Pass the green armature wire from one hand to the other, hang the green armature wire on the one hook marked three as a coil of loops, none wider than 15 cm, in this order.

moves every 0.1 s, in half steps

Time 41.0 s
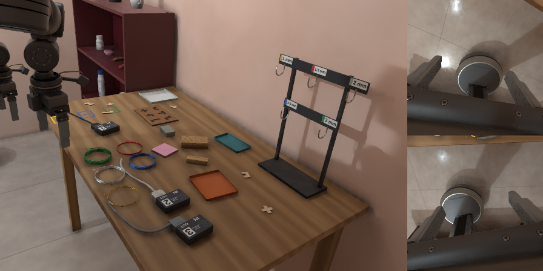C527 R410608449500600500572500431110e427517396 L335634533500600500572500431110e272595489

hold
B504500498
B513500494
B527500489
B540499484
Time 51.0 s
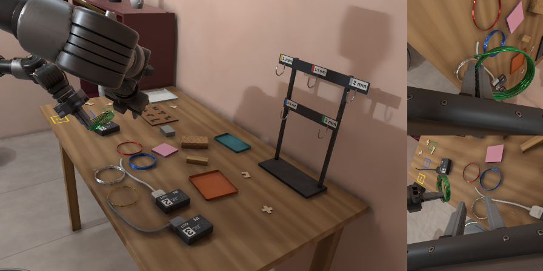C527 R451605490491573568592533477032e461532384 L410637525560580493579439495003e305595550

R484492535532478494500 L509468487471518481500
R483492533534478496500 L508470486469518480500
R480492533534478496500 L509468484469518480500
R480492533534478496500 L508466486469520480500
R483492533531478496500e495524514 L507466487471520481500
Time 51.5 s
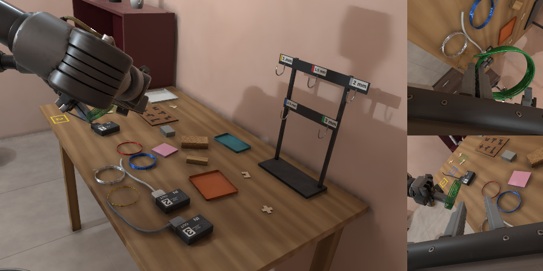C527 R446602499478551583595531506032e459540383 L412629522569562462567426501003e302593555

R484492532531476496500e497522519 L507466487471518481500
R482492532532476494500e495528523 L509466487469518480500
R480492531534478496500e493532526 L507464487471518479500
R480490531532478497500 L507464487472518480500
R481492529531478496500 L504464487471518481500
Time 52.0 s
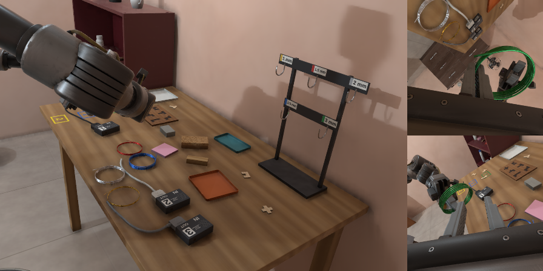C527 R441600507461527588592521534032e457547390 L414620518569536437554417512003e304592558

R481492529532478494500 L504464487469518480500
R481492529532478494500 L505464488469518480500
R483492528531478496500 L505464488471518481500
R485494522527482497500 L504468490477516484500
R487496518521484498500 L501474493480512487500e527488512
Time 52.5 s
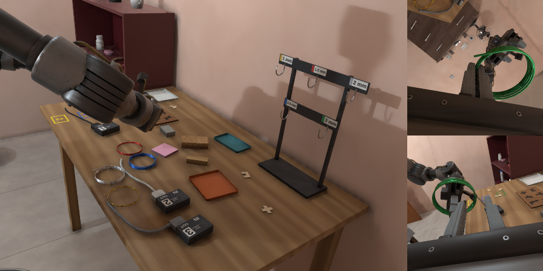C527 R437599514445505584584505554032e455555402 L415611515562508422543414526003e311590559

R489496515515488498500 L500482494485510489500e522488512
R493494510513492498500 L500488497490506493500e517492508
R496498504 L500492497494504495500
L500496497
L501500499500500500500
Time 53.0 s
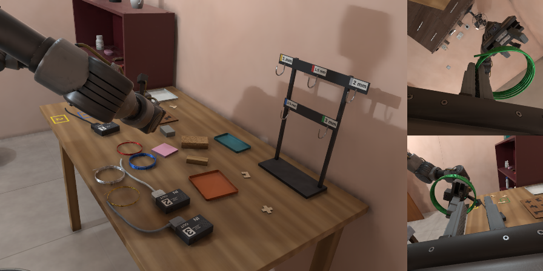C527 R436598516441500581581500559032e454557407 L415609514558499419540414530003e315588560

L500500500
R499500501
R487500518504502504500
R473502535512504508500
R465502547512504508500
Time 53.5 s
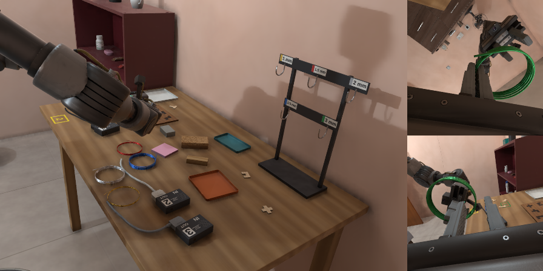C527 R433598521443494582582500557032e452561409 L415609514559499419541414530003e315588560

R464498551507502504500
R471496544503502503500
R477498531
R488498516
R496498504
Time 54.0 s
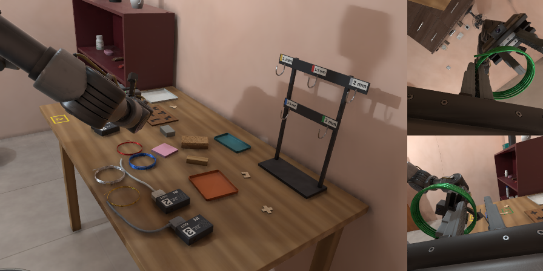C527 R427598529444491582582500557032e448565417 L415609515559499419541414530003e315588560

hold
hold
R500500500500500500468
hold
hold
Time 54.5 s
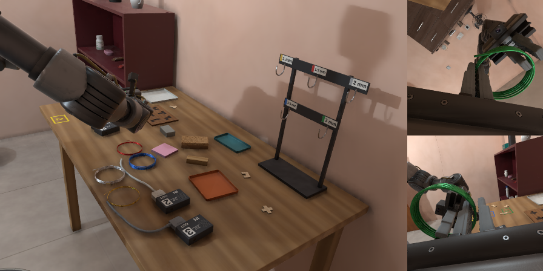C527 R427598529444491582582500557006e448565417 L415609515559499419541414530003e315588560

hold
hold
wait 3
L499500499500500500529
hold
hold
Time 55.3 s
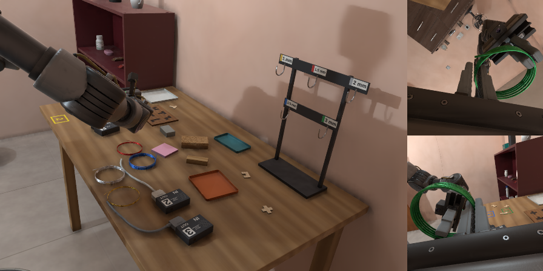C527 R427598529444491582582500557004e448565417 L415609514559499419541414530018e315588560

hold
hold
hold
R501500496 L495500509
R508502486 L483500525
R519502474500502500500 L464496543
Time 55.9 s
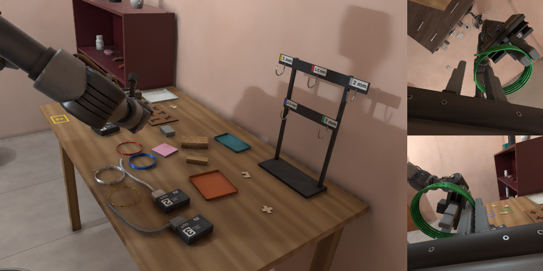C527 R428598528444491582583500556004e448565416 L413609517559499419541414530032e313588562

R531500463500510500500 L443490556
R543496450500518500500 L430476553
R559494432497528500500e506490411 L425460534
R572492419497534500500e503486399 L421448515
R580492413499536501500e494488397 L420442508
